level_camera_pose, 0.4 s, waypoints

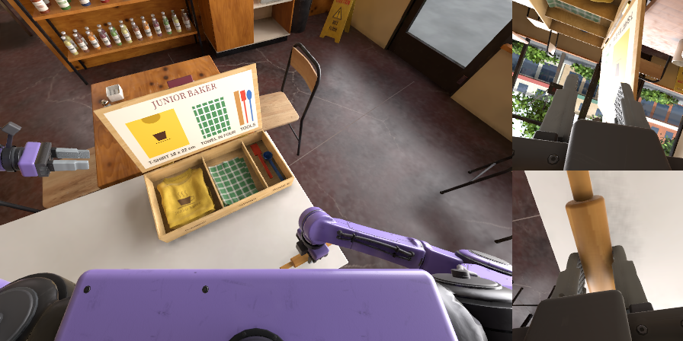R 176 719 87, 9 97 -22, -42 23 88, 31. L -525 510 330, 81 50 31, -44 17 88, 40. Base. Head 0 60. Camera 775, 0 87 50, 100 0 0
R544680272509597478458523588031 L369627333581550531456517588040 B500500500 E500500

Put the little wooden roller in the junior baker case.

R534665298499597476499524597024 E500499
